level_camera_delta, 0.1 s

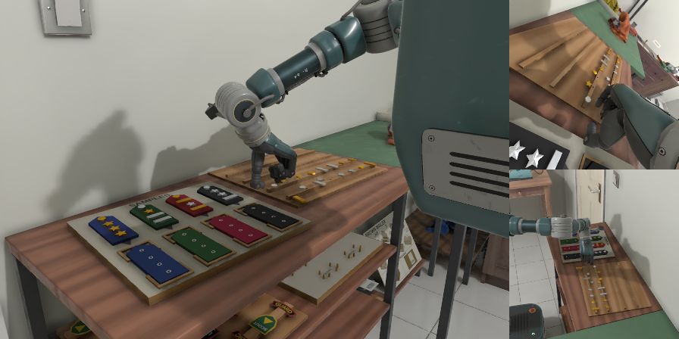R 33 295 797, 0 100 0, 73 0 69, 21, tips 16 22 106, 17 72 108, 6 44 74, -10 40 66, -21 39 60. Base. Camera 1175, 0 30 95, 100 1 0

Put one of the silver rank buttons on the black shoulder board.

R512501531501500500499t500500500i500500500m500500500r499500500l500500500 B500500500
